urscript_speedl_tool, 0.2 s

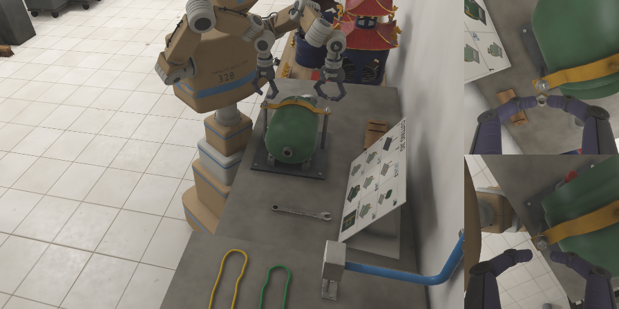R 86 825 1299, 0 100 0, 69 0 -72, 24, tips 0 -21 130, 0 20 130. L 329 810 1232, 1 100 0, -82 0 57, 12, tips 0 15 129, 0 -14 130. Base. Camera 1066, -4 65 76, 100 6 0

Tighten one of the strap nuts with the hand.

speedl(in_tool([0.002, -0.001, 0.000, 0.00, 0.00, 0.00]), a=5) # right
rq_move(206) # right
set_thumb([0.000, 0.000, 0.000]) # right
set_index([0.000, 0.000, 0.000]) # right
speedl(in_tool([-0.013, 0.006, 0.005, 0.00, 0.00, 0.00]), a=5) # left
rq_move(255) # left
set_thumb([0.000, 0.000, 0.000]) # left
set_index([0.000, 0.000, 0.000]) # left
set_base([0.000, 0.000, 0.00])
